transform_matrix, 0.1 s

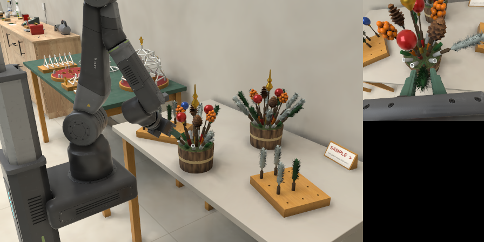R 358 -73 193, 74 17 -65, 17 -98 -7, 26. Base. Camera -312 -1103 756, 52 76 -39, 82 -57 -3
matrix: 0.647 0.166 0.744 0.358 0.054 -0.984 0.173 -0.073 0.760 -0.072 -0.646 0.193; gripper: 0.026
base: 0.000 0.000 0.000

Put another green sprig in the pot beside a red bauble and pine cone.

matrix: 0.647 0.166 0.744 0.359 0.053 -0.984 0.172 -0.073 0.761 -0.072 -0.645 0.192; gripper: 0.024
